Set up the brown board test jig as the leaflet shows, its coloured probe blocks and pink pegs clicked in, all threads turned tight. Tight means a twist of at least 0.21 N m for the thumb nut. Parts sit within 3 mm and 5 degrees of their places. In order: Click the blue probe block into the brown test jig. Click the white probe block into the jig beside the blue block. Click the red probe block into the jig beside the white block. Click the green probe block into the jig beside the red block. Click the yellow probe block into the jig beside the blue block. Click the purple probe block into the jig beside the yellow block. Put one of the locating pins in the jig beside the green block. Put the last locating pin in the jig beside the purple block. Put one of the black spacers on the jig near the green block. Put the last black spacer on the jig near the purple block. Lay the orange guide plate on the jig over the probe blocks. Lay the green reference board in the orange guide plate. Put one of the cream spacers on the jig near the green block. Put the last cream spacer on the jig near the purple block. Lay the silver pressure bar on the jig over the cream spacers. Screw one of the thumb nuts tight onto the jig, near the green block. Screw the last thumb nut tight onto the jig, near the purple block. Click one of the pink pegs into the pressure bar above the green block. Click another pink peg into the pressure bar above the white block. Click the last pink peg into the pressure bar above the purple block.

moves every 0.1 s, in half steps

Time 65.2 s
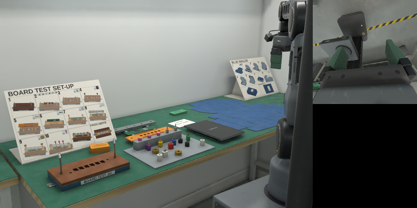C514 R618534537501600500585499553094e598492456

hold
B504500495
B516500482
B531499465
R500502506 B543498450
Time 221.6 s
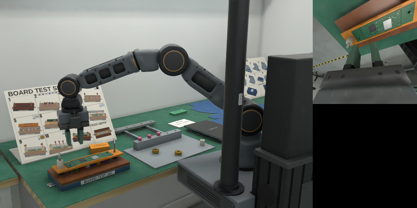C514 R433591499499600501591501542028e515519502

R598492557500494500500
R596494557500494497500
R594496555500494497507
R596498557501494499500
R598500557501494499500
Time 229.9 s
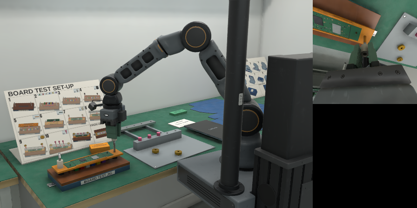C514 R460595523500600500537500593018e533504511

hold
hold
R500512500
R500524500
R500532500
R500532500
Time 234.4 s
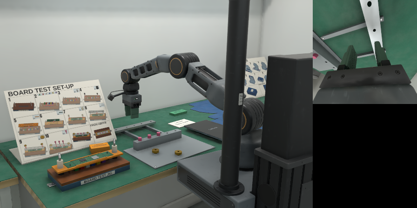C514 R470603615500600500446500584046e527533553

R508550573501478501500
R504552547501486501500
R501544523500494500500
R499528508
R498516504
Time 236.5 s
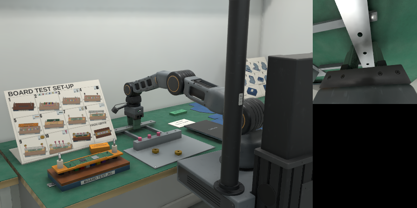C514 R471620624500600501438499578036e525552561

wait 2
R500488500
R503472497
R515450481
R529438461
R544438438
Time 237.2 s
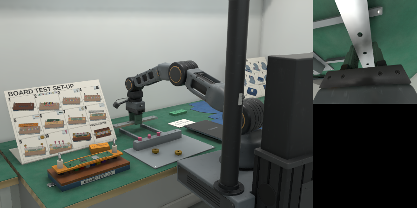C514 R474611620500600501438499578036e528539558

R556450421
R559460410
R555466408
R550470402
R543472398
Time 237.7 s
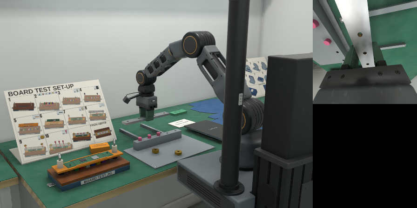C514 R489601596500600501438499578036e540511541

R531476396
R518478393
R502480391
R487482392
R470486393
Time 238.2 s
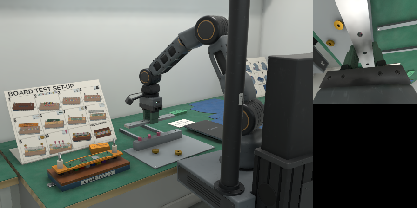C514 R493595567500600501438499578036e549499523

R455488398
R443492406
R435494408
R429494413
R422494417
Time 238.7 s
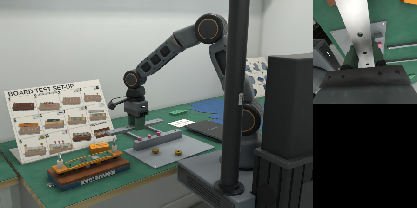C514 R478593541500600501438499578036e544499515

R419498420
R414500421
R414502424
R413502425
R414504429
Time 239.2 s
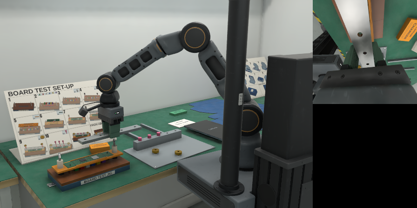C514 R455594520500600501438499578036e530506509

R418506434
R434508446
R451508463
R470506478
R485506489
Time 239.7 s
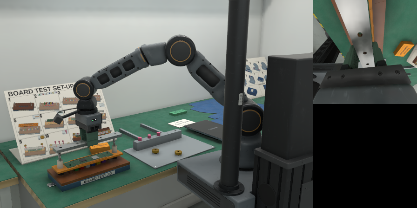C514 R440596508500600501438499578036e519515505

hold
R499500499
hold
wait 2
R500502500
R500506500
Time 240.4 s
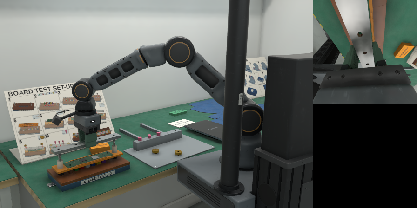C514 R439596507500600501438499578036e518516505

R500506500
R500506500
R501506501
R501506501
hold
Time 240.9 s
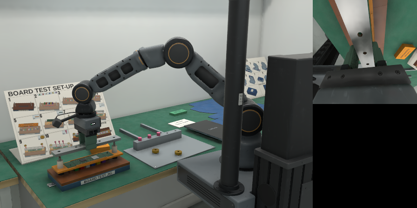C514 R439599507500600501438499578036e517516505

hold
hold
R500510500
R500520500
R500522500
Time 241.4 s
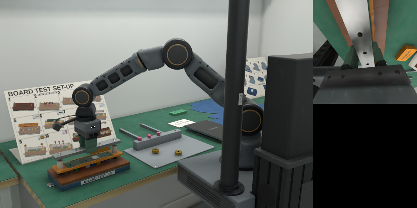C514 R439602507500600501438499578036e516517505

R500514500
R500508500
R500506500
hold
hold
R500500500
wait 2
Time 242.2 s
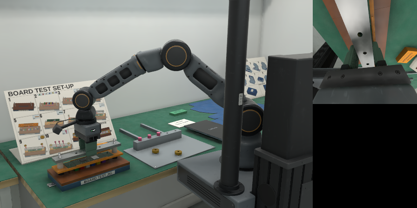C514 R439604507500600501438499578036e515519505

R501500501500500500510
R501500501500500500507
hold
hold
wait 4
R501486499
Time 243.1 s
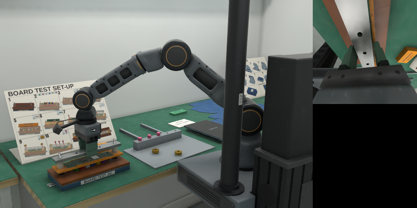C514 R439604507500600501438499578043e516518505

R503472500
R512456508500494500500
R527450519500486500500
R549460534500476500500
R566476548500466500500
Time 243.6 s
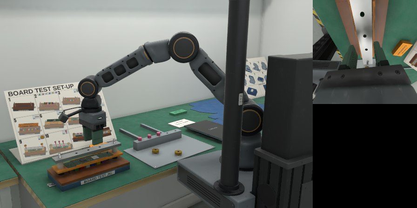C514 R445594511499600501430499571043e523511506

R575490554500462500500
R577500554500462500500
R577506554501460499500
R576510553501460499500
R576514553499462499500
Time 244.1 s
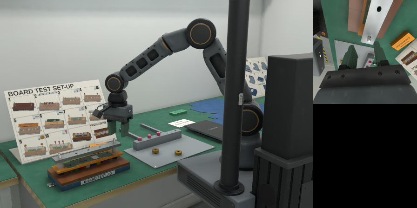C514 R466594526499600501409499540043e538501511

R573516553499462499500
R573520553501462499500
R575524551501462499500
R575530551500464500500
R571538550500464500500
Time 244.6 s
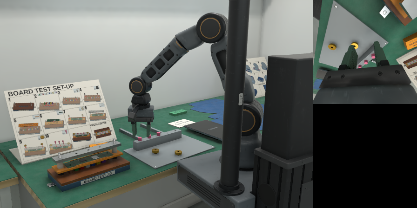C514 R487600540499600500400499506043e547498515

R562550544501468499500
R550558536501474499500
R531556523500484500500
R515548511500492500500
R505532503
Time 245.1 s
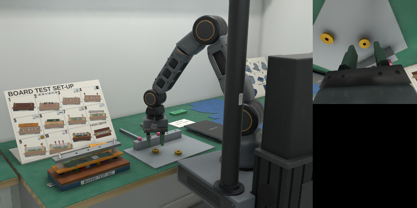C514 R498615549500600500401500485043e545500521

R500516500
R500506500
hold
hold
hold
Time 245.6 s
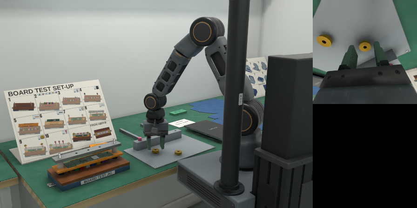C514 R498617549500600500401500485043e543501522

R499512499
R499522499
R500522500
R500514500
R500506500503502500500
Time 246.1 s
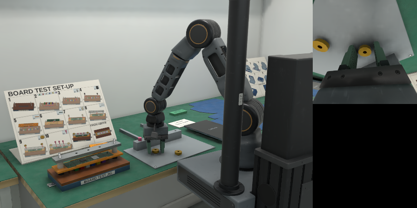C514 R498621549500600500401500485043e540503524

hold
R500500500500500500500
R500500500500498500474
R500500500500500500500
hold
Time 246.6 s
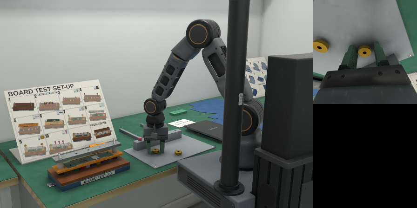C514 R498622548500600501401500486043e540503523

hold
hold
hold
hold
hold
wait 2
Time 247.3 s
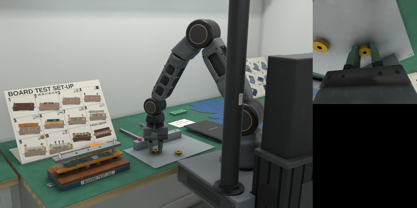C514 R498621549500600501401500486027e540503523

R500490500
R500474500
R496446496500498500500
R489424491500494500500
R471420480500490500500
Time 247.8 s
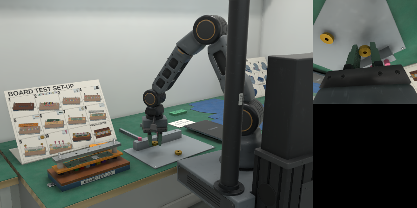C514 R497611547499600501401500484027e547498519

R454426469499484499500
R439440458499478499500
R428454449500472500500
R425468446500472500500
R421474444499470501500
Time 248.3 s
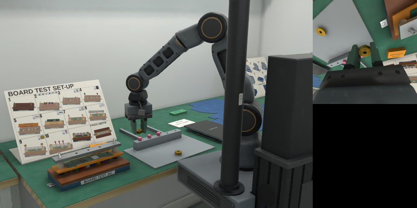C514 R480595535500600502407501463027e546498513

R421482444499470501500
R420486443499470501500
R420490443500470500500
R421492444500470500500
R420494443499470501500
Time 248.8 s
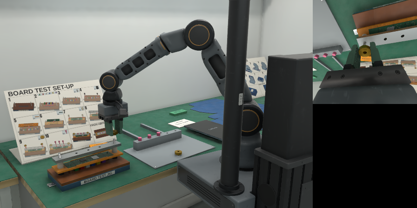C514 R458591520500600502422501438027e533504509

R421496444499470501500
R421498444500470503500
R420500443500470503500
R420500443500470500500
R420504443500470500500
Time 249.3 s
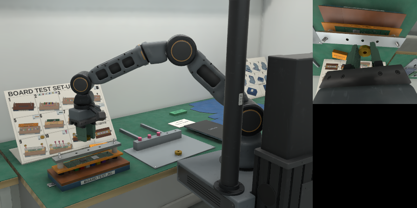C514 R436590504499600501443501418027e517516503

R423508446499472501500
R427510447499474501500
R443514460499478501500
R461516473501484501500
R481512487
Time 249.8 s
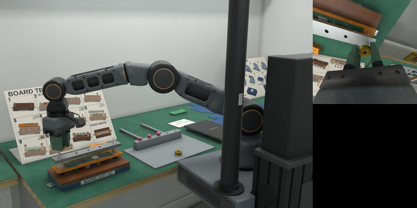C514 R419593491499600501462501407027e504537498

R495508497
R500502500499500501500
hold
R500500500
hold
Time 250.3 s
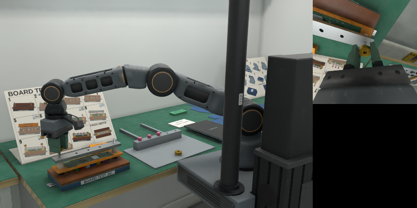C514 R419594491498600501463500407027e503538497

hold
hold
R500500503
R500504503
R500506500499500499500
R500508500
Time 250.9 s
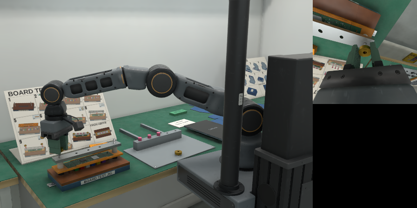C514 R418596491499600500463500407027e503538498

R500508500
R501510501
R500512500
R500508500
R500508500
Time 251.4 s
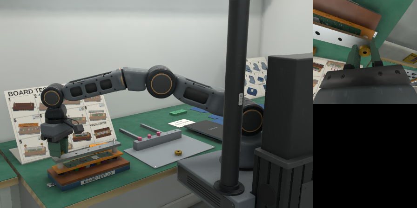C514 R418598491499600500463500407027e503539498

R501510501
R500508500
hold
hold
R499504501500526500500
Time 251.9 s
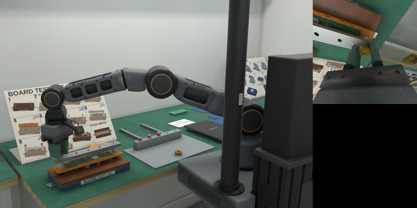C514 R419599491499600500461500408027e502539498

R499504501500556500500
R499504501500584500500
R499504501500602500500
R499504501500612500500
R499504501500614500500
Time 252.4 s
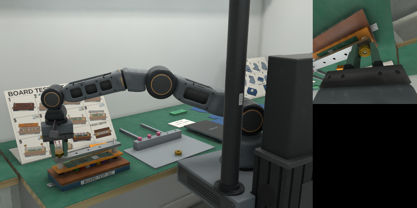C514 R418599491499600501404500472027e502540498

R499504501500614500500
R500504500500614500500
R500504500499614501500
R500504500499614501500
R500504503500614500500
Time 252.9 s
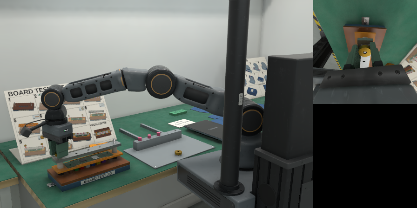C514 R418599491499600501429499570027e502539498

R500504503500616500500
R501504501500614500500
R501504501500612500500
R500504500500614500500
R500504500499616501500
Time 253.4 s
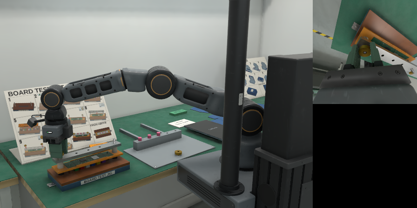C514 R418599491499600501528499596027e502540498

R500504500499614501500
R500504500500612500500
R500504500499614501500
R500504500499614501500
R500504500499614501500
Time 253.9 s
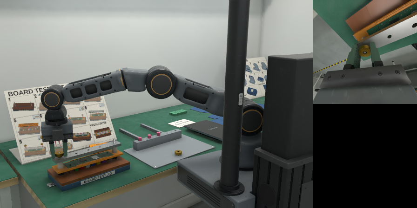C514 R418599491499600501598501522027e502539498

R500504500499614501500
R500504500499614501500
R500504500499614501500
R500504500500614500500
R500504500500610500500
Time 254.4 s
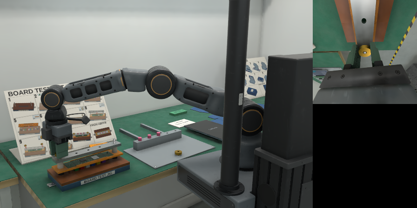C514 R418599491499600501566501425027e502540498

R500504500499592501500
R499504501500568500510
R499504501500538500506
R499504501500514500500
hold
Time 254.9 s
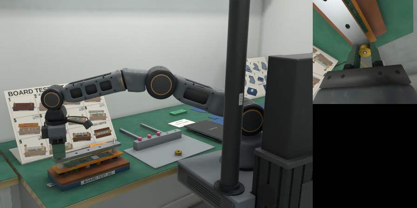C514 R418599491499600501529501404029e502540498

hold
R500502500
R501498499500496503503
R500498500500474500500
R500500500500448500500
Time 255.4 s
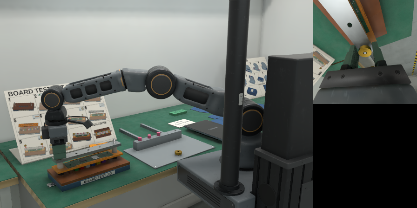C514 R418600491499600501542501409036e502540498

R500502500500422500500
R501500501500402500500
R501500501501392499500
R500500500500392500500
R501500499500390500500
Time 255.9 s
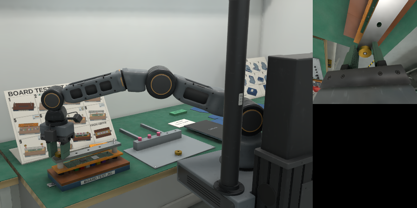C514 R418600491499600500598501481036e502539498

R500500500500390500500
R500500500500390500500
R500500500500390500500
R500498500501390499500
R500498500501390499500
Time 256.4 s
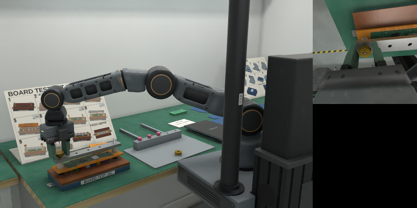C514 R418600491499600501566500575036e502540498

R500500500500390500500
R501500501500390500500
R501500501500392500500
R500500500500392500500
R500500500500390500500
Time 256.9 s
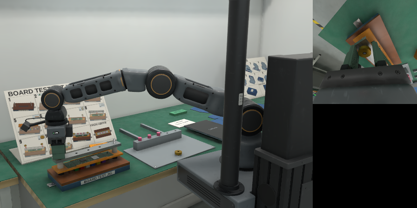C514 R418600491499600500468499595036e502539498

R500500500500392500500
R500500500501392501500
R500500500501392501500
R500500500501392499500
R500500500501392499500
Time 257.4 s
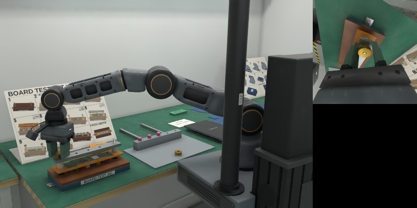C514 R418600491499600501402499522036e502540498

R500500500500390500500
R500498500500390500500
R501500501500390500500
R500500500500392500500
R500498500501392501500
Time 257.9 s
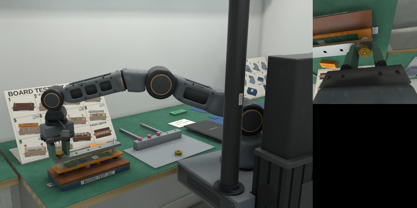C514 R418600491499600500432500427036e502540498

R500500500501394501500
R500500500500412500500
R501500501501434499485
R501500501500464500500
R501500499500488500500
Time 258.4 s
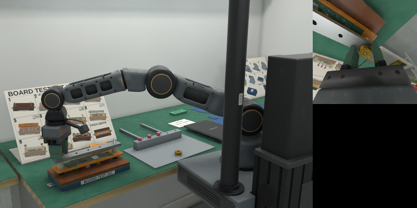C514 R418600491499600501487500401033e503539498

R500500500
hold
hold
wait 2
R500500500500526500500
R500500500500556500500
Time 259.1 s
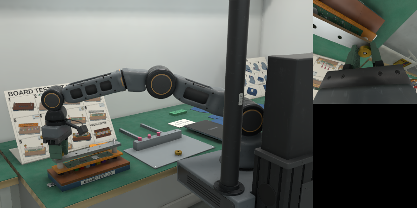C514 R418600491499600501474500403029e502539498

R500500500500582500500
R500500500500600500500
R500500500500606500500
R500500500499608501500
R500500500499608501500
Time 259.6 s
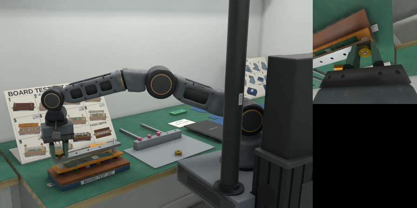C514 R418600491499600501406499465029e502539498

R500500500499610501500
R500500500499610501500
R500500500499610501500
R500500500500610500500
R500500500500608500500
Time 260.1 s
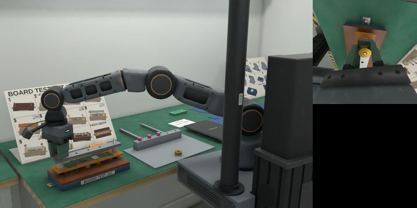C514 R418600491499600501423499564029e502540498

R500500500499608501500
R500500500499608501500
R499500501500610500500
R500500500500610500500
R500500500499610501500
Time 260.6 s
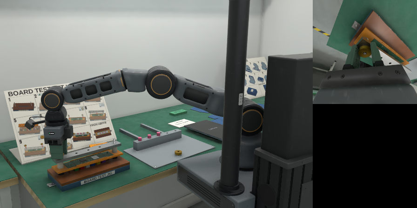C514 R418600491499600501516499599029e502540498

R500500500499610501500
R500500500500608500500
R500500500500610500500
R500500500499610501500
R500500500499608501500
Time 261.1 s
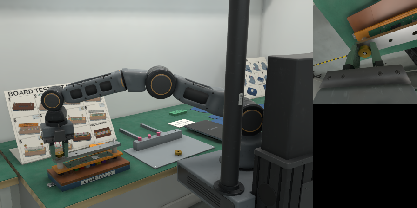C514 R418600491499600501593500536029e502540497

R500500500499608501500
R500500500499610501500
R500500500499608501500
R499500501500610500500
R499500501500610500500
